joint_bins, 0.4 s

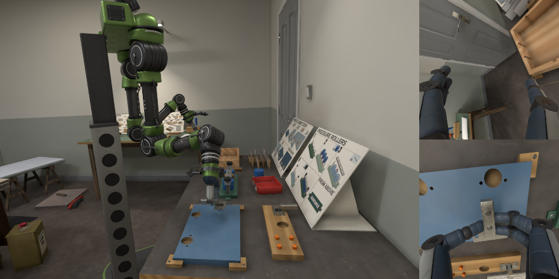R joints 67 -9 116 -31 -85 -126, 170 -567 69, 3 3 -100, 57 82 4, 11, tips 0 -14 127, 12 14 130, -12 14 130. L joints 0 -8 137 10 -108 16, 512 205 245, 86 1 -51, -49 -28 -83, 126, tips 0 75 145, 12 -74 147, -12 -74 147. Torso joints 686. Base. Camera -157 -1220 443, 44 88 -20, 89 -46 -5

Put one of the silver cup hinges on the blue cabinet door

150 95 147 136 150 116 0 128 128 128 128 128 128 128 128 128 128 128 128 128 128 128 255 128 128 128 128 128 128 128 128 128 128 128 128 128
